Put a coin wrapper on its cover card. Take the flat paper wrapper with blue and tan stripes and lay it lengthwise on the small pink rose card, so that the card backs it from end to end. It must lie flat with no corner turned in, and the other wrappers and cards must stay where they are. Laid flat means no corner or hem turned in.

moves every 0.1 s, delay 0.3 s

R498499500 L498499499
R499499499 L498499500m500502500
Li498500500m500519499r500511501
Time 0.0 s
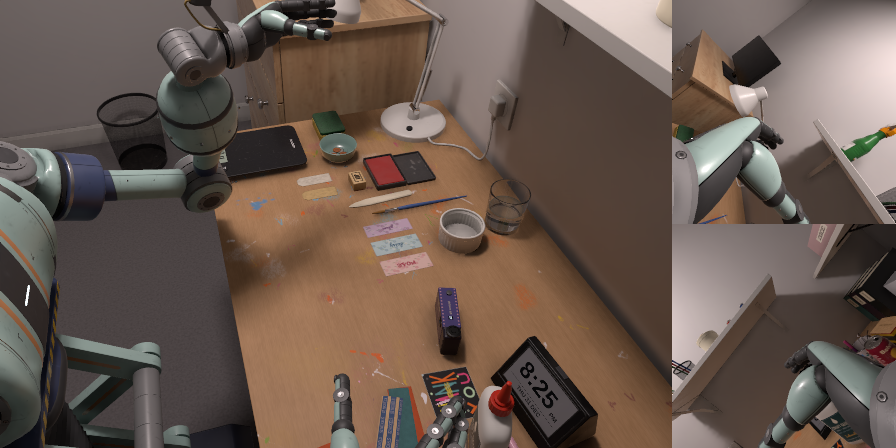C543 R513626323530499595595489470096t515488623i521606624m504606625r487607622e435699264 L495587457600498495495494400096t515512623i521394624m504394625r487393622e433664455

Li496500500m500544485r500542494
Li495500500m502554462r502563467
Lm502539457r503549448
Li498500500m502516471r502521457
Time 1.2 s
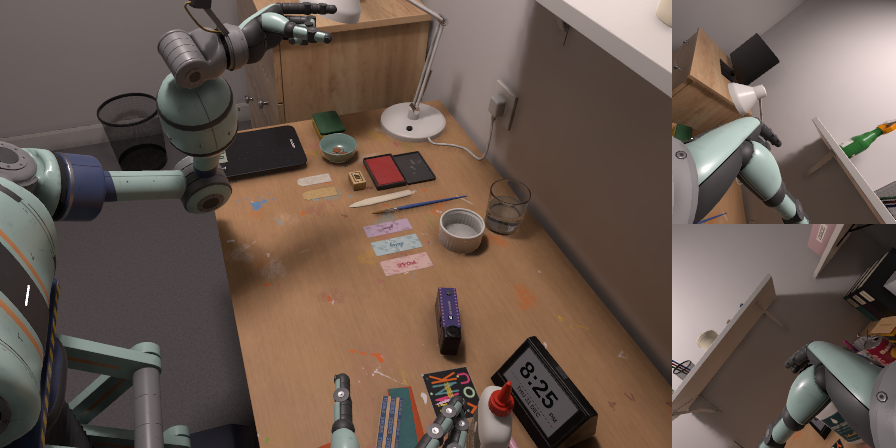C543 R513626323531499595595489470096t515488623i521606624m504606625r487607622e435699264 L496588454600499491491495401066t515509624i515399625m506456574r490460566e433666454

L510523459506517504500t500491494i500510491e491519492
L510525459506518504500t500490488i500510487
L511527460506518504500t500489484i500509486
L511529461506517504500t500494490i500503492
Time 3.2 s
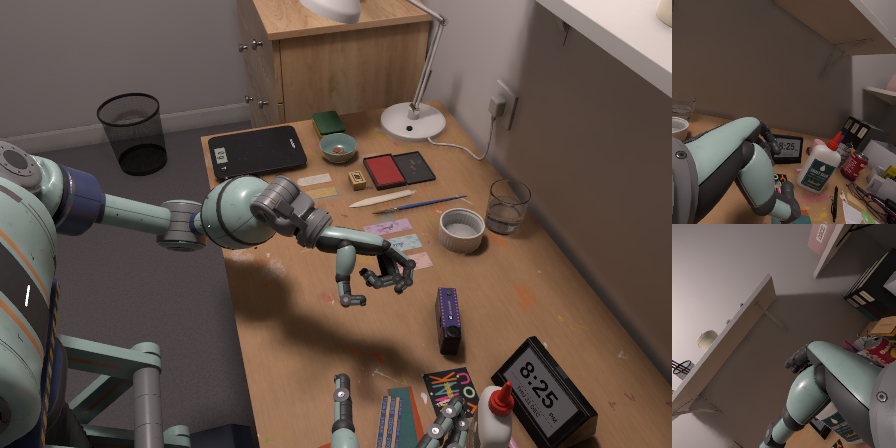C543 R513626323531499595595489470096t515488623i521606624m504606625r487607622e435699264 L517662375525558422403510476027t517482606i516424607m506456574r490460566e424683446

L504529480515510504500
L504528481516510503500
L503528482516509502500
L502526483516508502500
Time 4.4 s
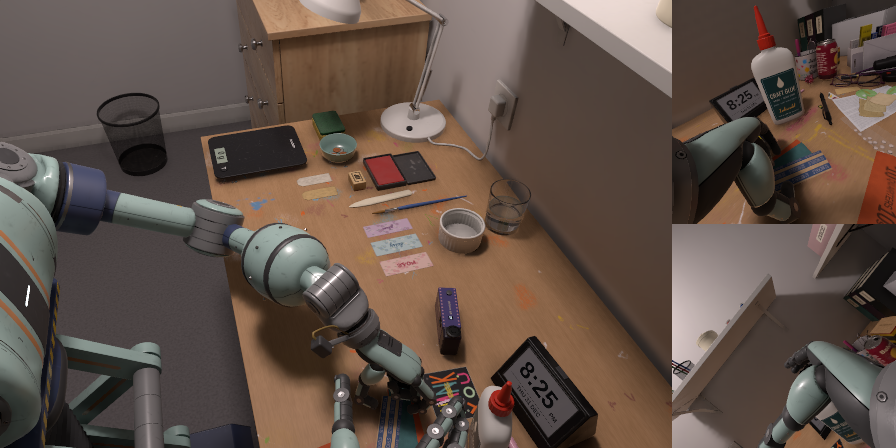C543 R514626323531499595595489470096t515488623i521606624m504606625r487607622e435700264 L521698355495597475402500519027t517482606i516424607m506456574r490460566e442671431

hold
L499499499
L499499498502500500500
L499500496505500499500
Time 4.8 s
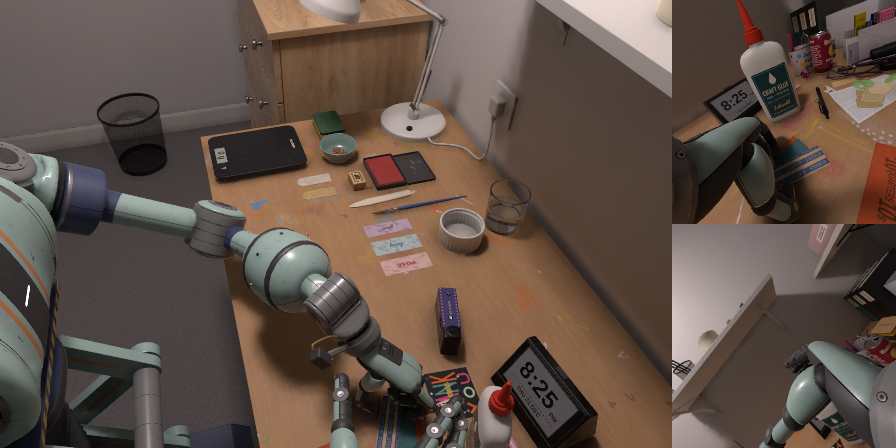C543 R513626323531499595595489470096t515488623i521606624m504606625r487607622e435700264 L521699355495597476402500520027t517482606i516424607m506456574r490460566e443671430

L498501495506499499500
L498501495507499499500
L498501496507499499500
L499502497507499499500
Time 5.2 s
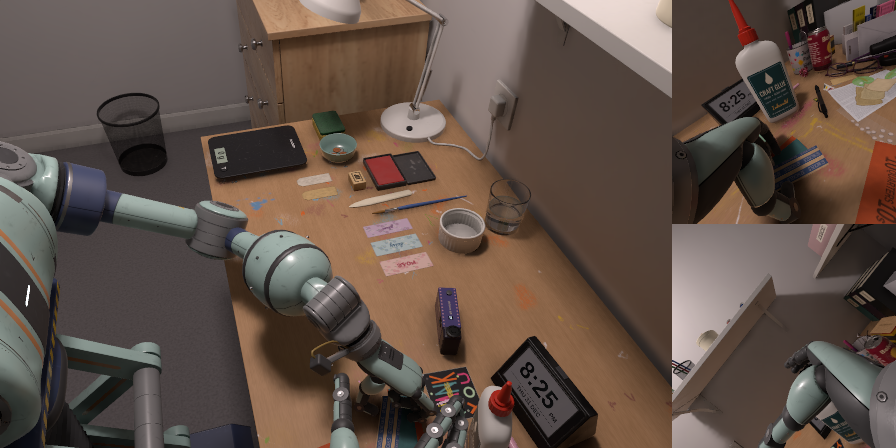C543 R513626323531499595595489470096t515488623i521606624m504606625r487607622e435700264 L521699354496598482402500519027t517482606i516424607m506456574r490460566e444670428

L499503497505499499500
L500503497
L500503499
L501503499
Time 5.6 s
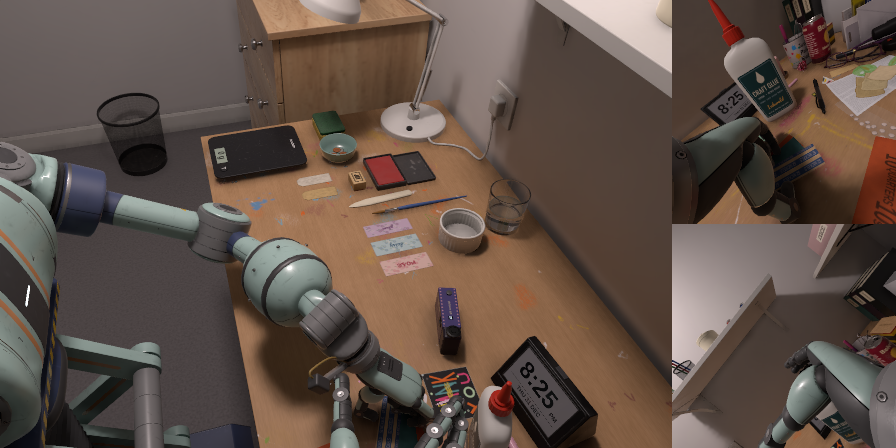C543 R513626323531499595595489470096t515488623i521606624m504606625r487607622e435700264 L521701353498600491402500518027t517482606i516424607m506456574r490460566e446668425

L501503499
L498499500i500499501
hold
R499500500
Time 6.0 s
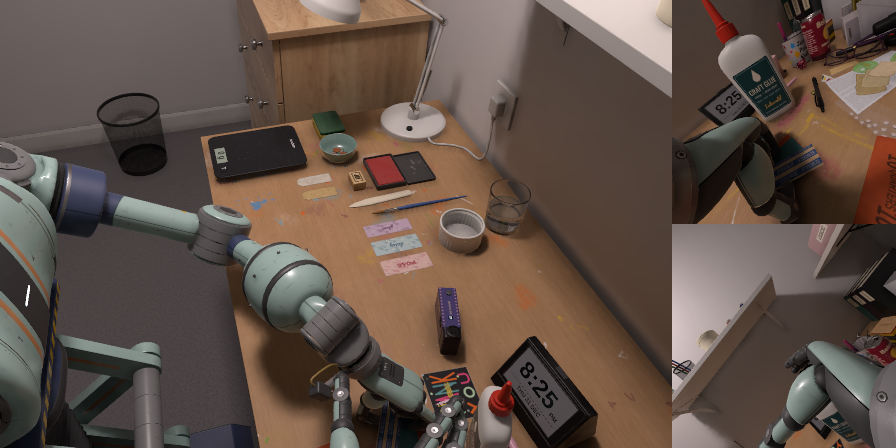C543 R513626323531499595595489470096t515488623i521606624m504606625r487607622e435700264 L521702352498600491402500517027t516482606i516425607m506456574r490460566e446669424

hold
hold
hold
L499500500
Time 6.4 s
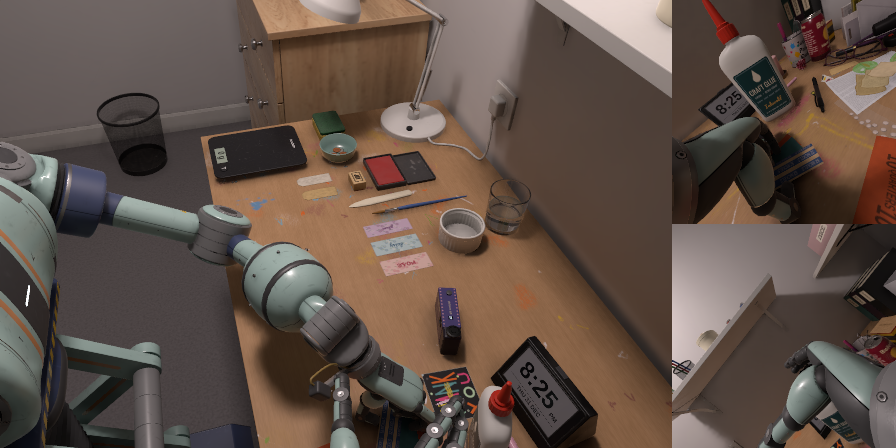C543 R513626323531499595595489470096t515488623i521606624m504606625r487607622e435700264 L521702353498600491402500517027t516482606i516424607m506456574r490460566e445669424

L499501500
hold
Li499499501
hold
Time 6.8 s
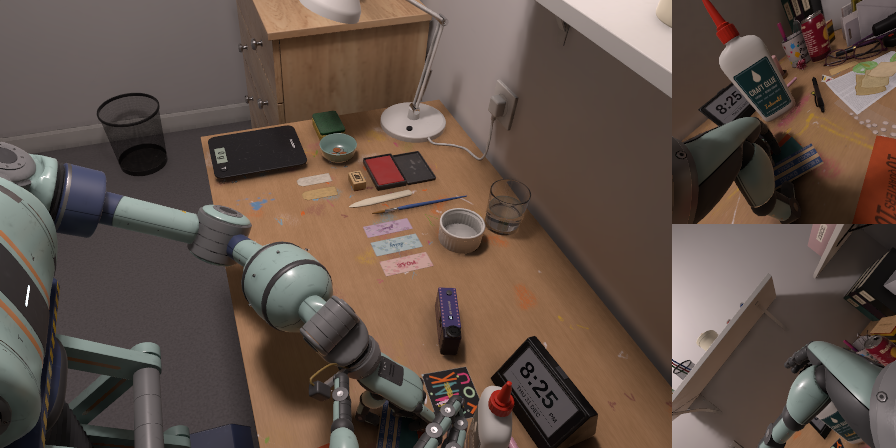C543 R513626323531499595595489470096t515488623i521606624m504606625r487607622e435700264 L521702353498600491402500517027t516482606i517424607m506456574r490460566e445669424

hold
L499501500
L500503499
L501505499
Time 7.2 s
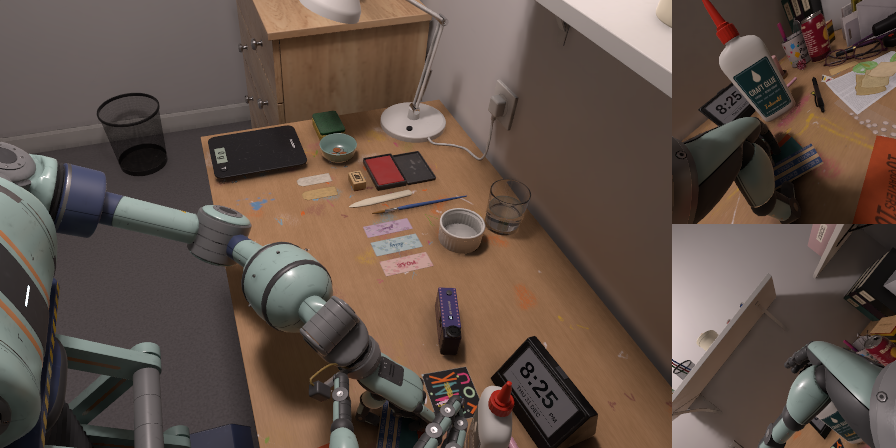C543 R513626323531499595595489470096t515488623i521606624m504606625r487607622e435700264 L521702352498600491402500517027t516482606i516424607m506456574r490460566e445669424

L499499500500500500500
L497500501
R500500500 L498500500i499498501
hold
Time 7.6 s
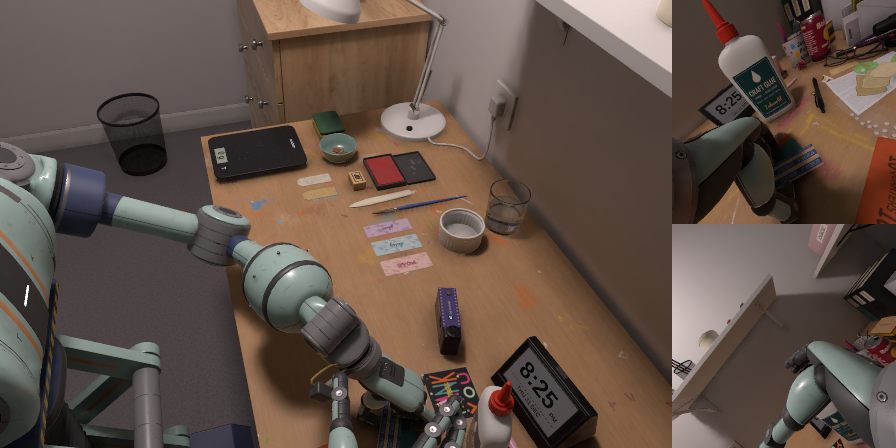C543 R513626323531499595595489470096t515488623i521606624m504606625r487607622e435700264 L521702352499600491402500517027t516482606i516425607m506456574r490460566e446669424

hold
hold
L498502500501500501500
hold
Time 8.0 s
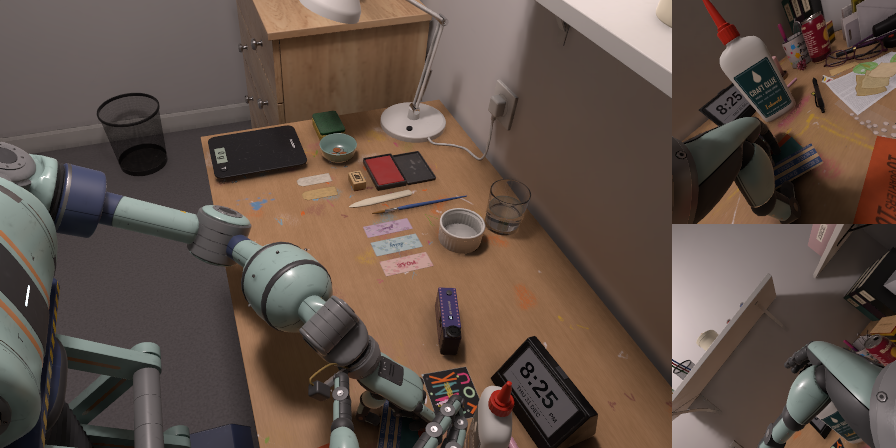C543 R513626323531499595595489470096t515488623i521606624m504606625r487607622e435700264 L521702352499600491402500517027t516482606i516424608m506456574r490460566e445669424

hold
L499502500
hold
hold
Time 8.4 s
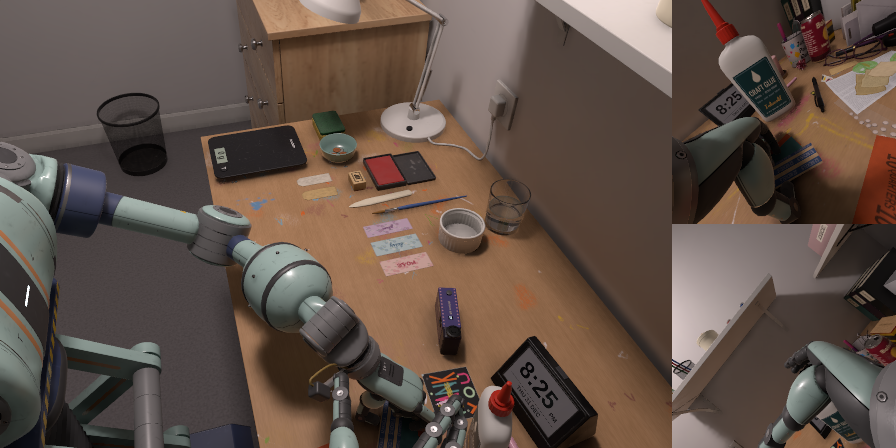C543 R513626323531499595595489470096t515488623i521606624m504606625r487607622e435700264 L521702353499600492402500517027t516482606i516423607m506456574r490460566e445669424

L498502500500500498500
L498502500499501496500
hold
L498502500i500500501
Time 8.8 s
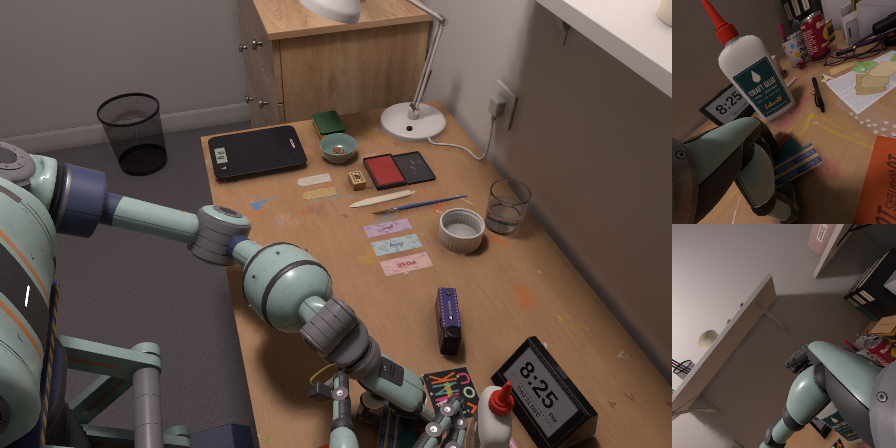C543 R513626323531499595595489470096t515488623i521606624m504606625r487607622e435700264 L521702352500600491402502517027t516482606i516424607m506456574r490460566e445669424

hold
Li500501500
Lt500499501i500502500
Lt500496500i501506499
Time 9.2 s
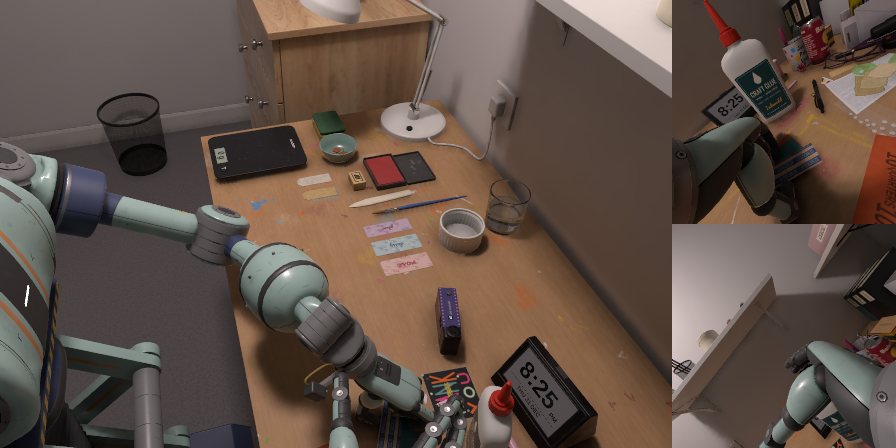C543 R513626323531499595595489470096t515488623i521606624m504606625r487607622e435700264 L521702352502600491402504518027t517482606i516423608m506456574r490460566e445670425

hold
L499501500t500496500i501505500
Li500504500
Li500503500
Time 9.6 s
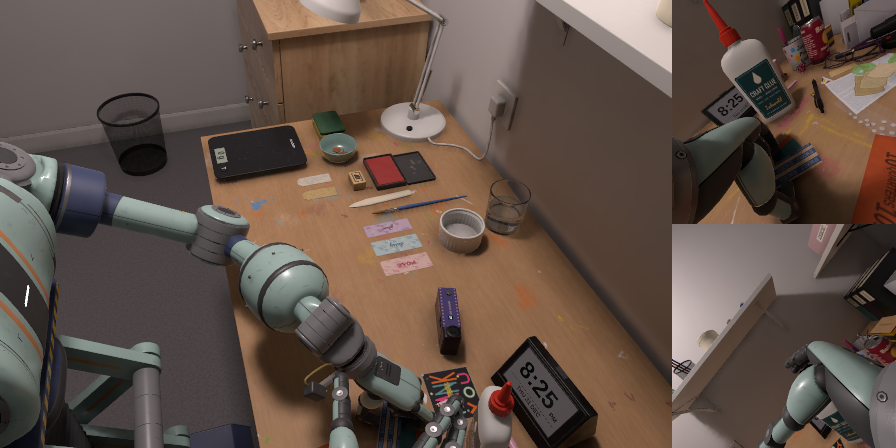C543 R513626323531499595595489470096t515488623i521606624m504606625r487607622e435700264 L521702353502600491402503518023t517480606i517428607m506456574r490460566e445670425

Lt500498500
Lt500496500
Lt500499500r500500499
Li500502499m500500498r500499498
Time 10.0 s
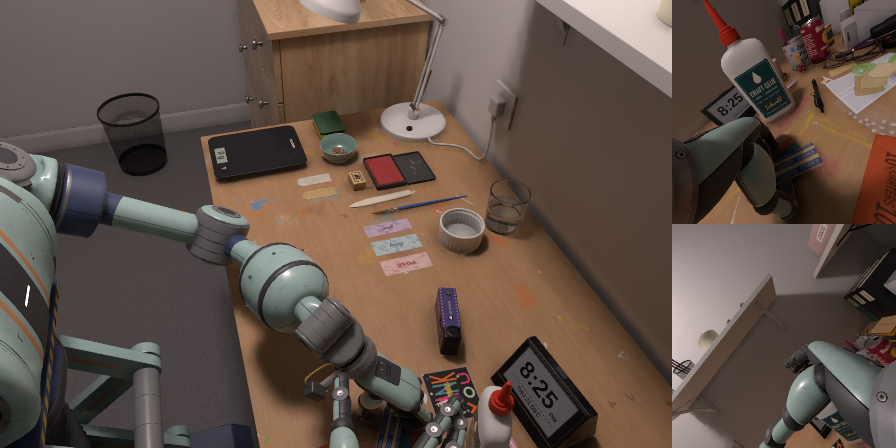C543 R513626323531499595595489470096t515488623i521606624m504606625r487607622e435700264 L521702353502600491402503518019t517477606i517432608m506456574r490460566e445670425

Li500502500
Lm500500498r500500498
hold
Lt500499501m500500499r500500499
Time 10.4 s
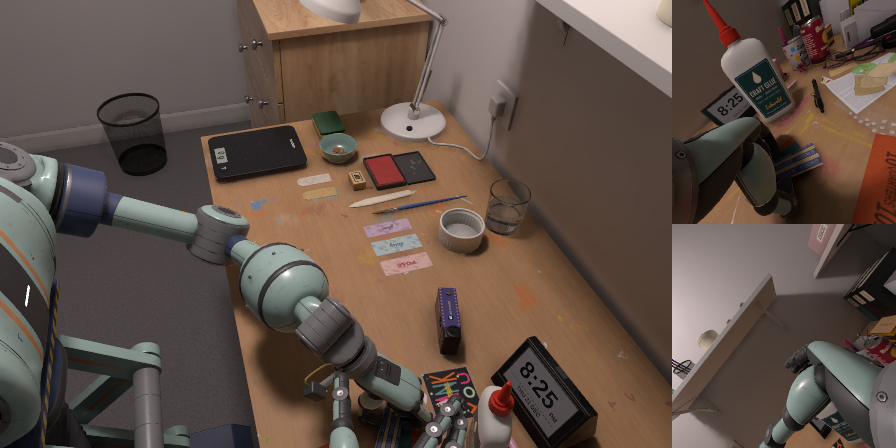C543 R513626323531499595595489470096t515488623i521606624m504606625r487607622e435700264 L521702353502600491402503518017t517477606i517433607m506456573r490459565e444670425

hold
Li500501500
Li500502500
L499500500
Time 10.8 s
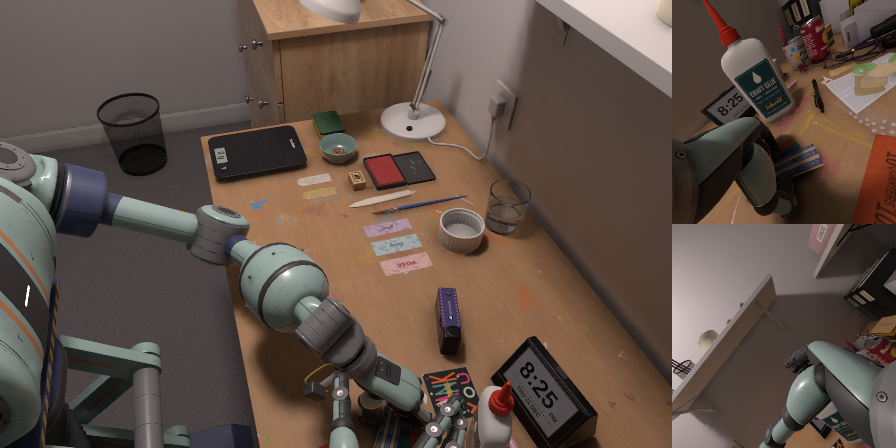C543 R513626323531499595595489470096t515488623i521606624m504606625r487607622e435700264 L521702353502600491402503518016t517476606i517433608m506456571r490459563e444670425

L499497500t500499500
L499492499
L499485499
L499481499
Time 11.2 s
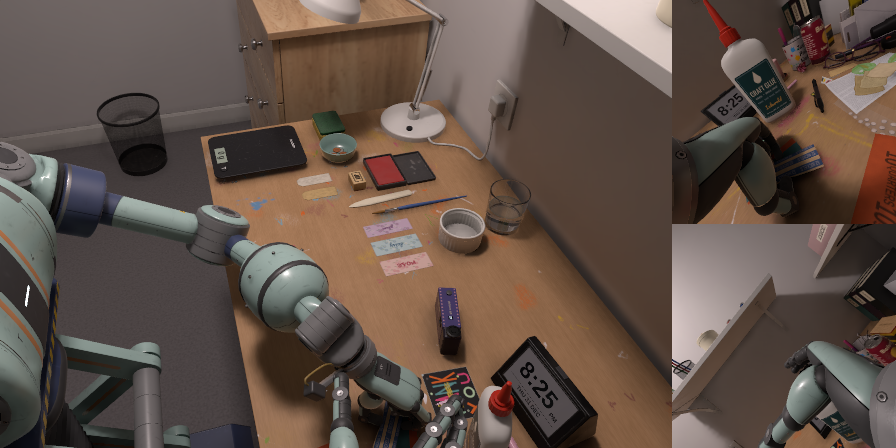C543 R513626323531499595595489470096t515488623i521606624m504606625r487607622e435700264 L521702353502600491402503518015t517476606i517434608m506456571r490459563e445670425

L499486499m500500501r500500501
hold
hold
hold
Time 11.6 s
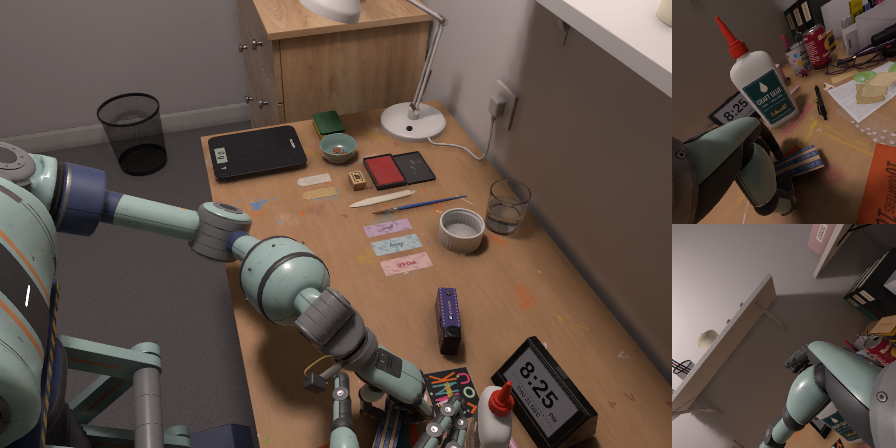C543 R513626323531499595595489470096t515488623i521606624m504606625r487607622e435700264 L521696353502600491402504518015t517475606i517434608m506456572r490459564e446668425

L498499500m500500501
L498499500500499500500r500500501
L499497502496497502500
L500494504492495504500
L500491507489492504500
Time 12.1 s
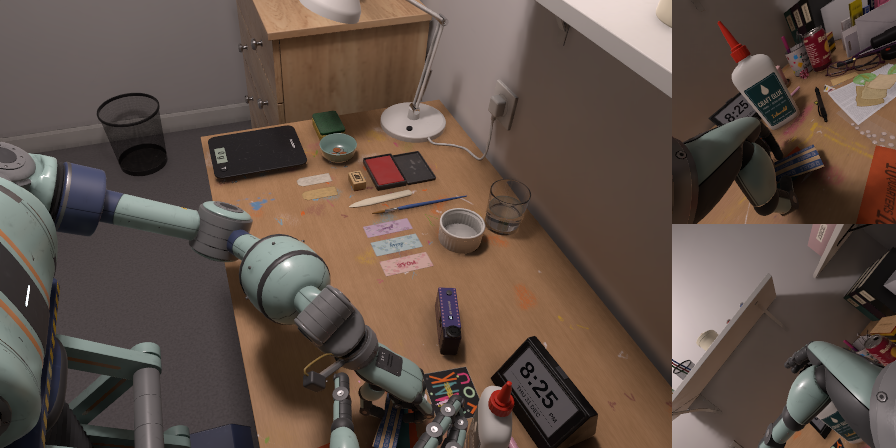C543 R513626323531499595595489470096t515488623i521606624m504606625r487607622e435700264 L521696353502600491402504518015t517475606i517434608m506457573r490459564e446668425

L499490508486490502500
L498489509485489501500
L498490511485488500500
L498490512486488499500
